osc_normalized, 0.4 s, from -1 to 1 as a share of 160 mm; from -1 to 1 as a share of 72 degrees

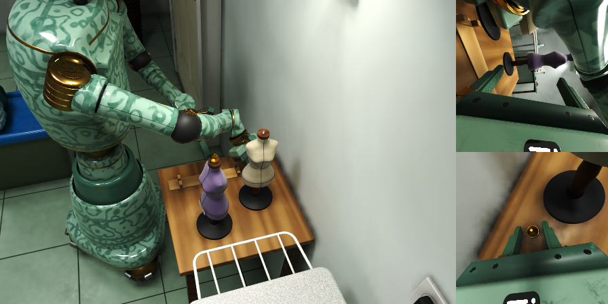R 593 -137 16, 49 -41 -77, -64 -76 0, 40. L 396 -117 128, 35 -94 -2, -32 -14 94, 110. Base. Camera 428 -1039 1093, 4 68 -74, 100 -3 3

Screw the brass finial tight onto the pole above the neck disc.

[-0.002, 0.000, 0.014, 0.000, 0.000, 0.000, 1.00, 0.000, 0.000, 0.000, 0.000, 0.000, 0.000, -1.00, 0.000, 0.000, 0.000]
